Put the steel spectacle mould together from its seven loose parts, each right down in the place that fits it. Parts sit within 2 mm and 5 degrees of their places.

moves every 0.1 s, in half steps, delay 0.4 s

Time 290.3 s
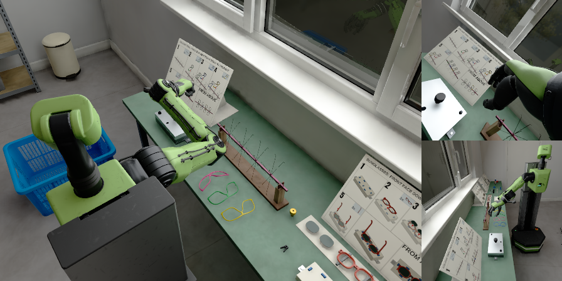C544 R465724548519594529550465579040t515520624i524575625m507575625r490540566e491721467

B427503457
B428503458
B432503460
B436503462
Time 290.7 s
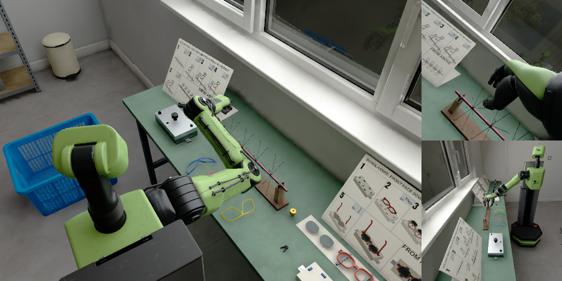C544 R504723518523594527559465572040t515520624i524575625m507575625r490540566e519721434

B441502465
B447502469
B454502473
B462501477
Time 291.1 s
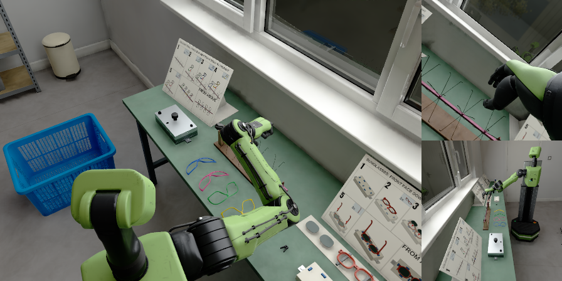C544 R538723483526594524568465564040t515520624i524575625m507575625r490540566e542721398

B470501484
R495502504 B479501489
B488501493
hold
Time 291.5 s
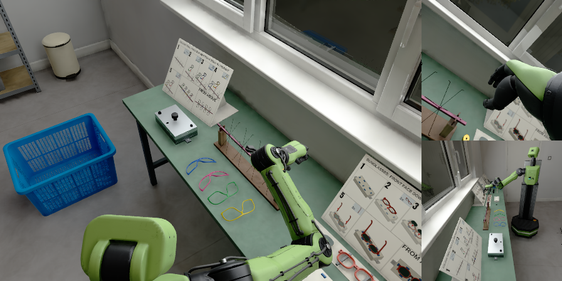C544 R561723453528594522574465557040t515520624i524575625m507575625r490540566e558721368

hold
hold
hold
hold
